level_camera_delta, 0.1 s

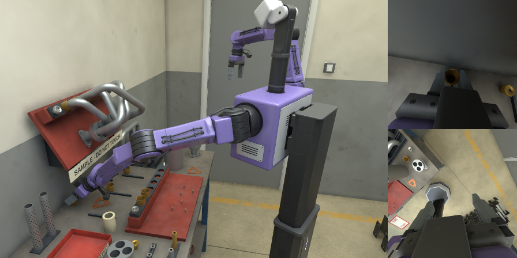R 250 256 1523, 0 100 0, 66 0 75, 94. L -510 694 928, -73 67 13, 19 1 98, 34. Base. Camera 1523, 1 36 93, 100 -2 0

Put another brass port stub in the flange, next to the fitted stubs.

R500500500 L500494500500500500490 B500500500
